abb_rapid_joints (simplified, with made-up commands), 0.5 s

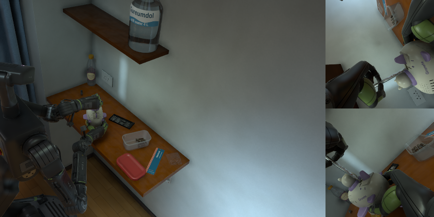R joints 10 23 -44 123 -23 -39 132, 459 17 80, 45 88 -11, 89 -46 -3, 73, tips 16 3 125, 21 92 126, 4 90 125, -12 85 121, -28 104 102. L joints 49 0 -58 125 -29 -107 -37, 473 31 236, 75 64 -19, -65 76 1, 0, tips 18 -35 107, 19 -52 107, 7 -46 61, -10 -44 55, -23 -42 50. Torso joints 353. Base. Camera -286 -1063 1271, 61 49 -62, 71 -69 14
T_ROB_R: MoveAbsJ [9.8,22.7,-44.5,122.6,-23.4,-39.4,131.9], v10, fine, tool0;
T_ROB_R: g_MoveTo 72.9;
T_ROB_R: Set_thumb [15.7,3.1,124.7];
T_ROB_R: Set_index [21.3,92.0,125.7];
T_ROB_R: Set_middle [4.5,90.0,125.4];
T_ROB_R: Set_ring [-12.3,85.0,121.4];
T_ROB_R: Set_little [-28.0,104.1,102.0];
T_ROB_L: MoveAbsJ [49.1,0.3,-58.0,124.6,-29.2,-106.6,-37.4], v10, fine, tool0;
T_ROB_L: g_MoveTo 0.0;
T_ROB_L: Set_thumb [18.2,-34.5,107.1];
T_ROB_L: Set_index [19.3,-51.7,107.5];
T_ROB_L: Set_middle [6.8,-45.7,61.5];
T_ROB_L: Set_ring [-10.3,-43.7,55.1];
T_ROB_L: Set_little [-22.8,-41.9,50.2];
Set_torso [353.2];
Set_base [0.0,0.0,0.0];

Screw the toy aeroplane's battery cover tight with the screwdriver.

T_ROB_R: MoveAbsJ [9.8,22.7,-44.4,122.4,-23.6,-39.1,132.0], v10, fine, tool0;
T_ROB_R: g_MoveTo 57.8;
T_ROB_R: Set_thumb [17.8,57.1,111.7];
T_ROB_R: Set_index [19.8,55.0,120.8];
T_ROB_R: Set_middle [5.3,70.8,123.2];
T_ROB_R: Set_little [-28.1,104.8,101.3];
T_ROB_L: MoveAbsJ [49.1,0.3,-58.2,124.6,-29.3,-106.5,-37.4], v10, fine, tool0;
T_ROB_L: Set_thumb [20.1,-48.5,101.5];
T_ROB_L: Set_index [24.0,-34.2,92.5];
T_ROB_L: Set_middle [6.8,-45.7,61.6];
T_ROB_L: Set_ring [-10.5,-43.8,55.1];
T_ROB_L: Set_little [-22.5,-41.8,50.3];
Set_base [0.0,-0.2,0.0];
